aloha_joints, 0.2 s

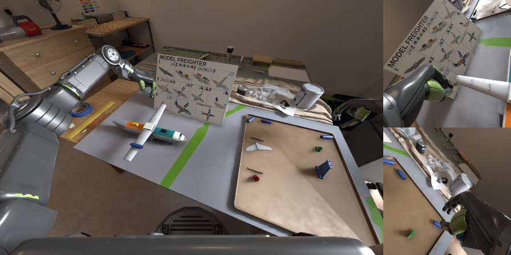R joints 80 84 -75 67 99 -59 -20, 469 -626 143, -1 1 -100, 100 -1 -1, 24, tips 15 27 124, 24 66 126, 6 66 126, -9 40 66, -22 39 59. L joints 85 32 -73 50 103 -70 -45, 647 208 151, 1 0 -100, -52 85 -1, 0, tips 15 -42 124, 24 -50 125, 6 -50 125, -10 -42 60, -21 -40 55. Torso joints 277. Base. Head 0 49. Camera 100 -2 534, 65 0 -76, 0 -100 0
[1.483, 0.560, -1.271, 0.877, 1.793, -1.226, -0.780, 0.00, 0.015, -0.042, 0.124, 0.024, -0.050, 0.125, 0.006, -0.050, 0.125, -0.010, -0.042, 0.060, -0.021, -0.040, 0.055, 1.393, 1.467, -1.315, 1.163, 1.731, -1.032, -0.344, 0.25, 0.015, 0.027, 0.124, 0.024, 0.066, 0.126, 0.006, 0.066, 0.126, -0.009, 0.040, 0.066, -0.022, 0.039, 0.059, 0.277, 0.000, 0.000, 0.000, -0.001, 0.860]

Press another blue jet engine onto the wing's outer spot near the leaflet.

[1.483, 0.560, -1.271, 0.877, 1.794, -1.227, -0.780, 0.00, 0.016, -0.044, 0.124, 0.024, -0.049, 0.125, 0.006, -0.049, 0.125, -0.010, -0.042, 0.060, -0.021, -0.041, 0.055, 1.428, 1.402, -1.413, 0.952, 1.843, -0.998, -0.524, 0.25, 0.015, 0.027, 0.124, 0.024, 0.066, 0.126, 0.006, 0.066, 0.126, -0.010, 0.041, 0.066, -0.020, 0.038, 0.058, 0.277, 0.000, 0.000, 0.000, -0.001, 0.860]
